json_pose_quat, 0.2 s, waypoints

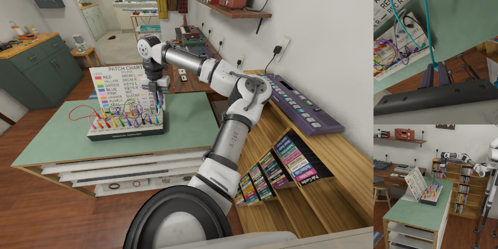R 727 61 990, -8 2 -100, -28 -96 0, 12. Base. Camera 247 -10 1358, 66 -8 -75, -12 -99 0
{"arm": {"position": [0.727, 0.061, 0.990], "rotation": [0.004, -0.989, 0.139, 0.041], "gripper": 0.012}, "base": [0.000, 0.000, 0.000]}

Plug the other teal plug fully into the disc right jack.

{"arm": {"position": [0.766, 0.098, 1.009], "rotation": [-0.009, -0.992, 0.100, -0.076], "gripper": 0.001}, "base": [-0.001, 0.000, 0.000]}
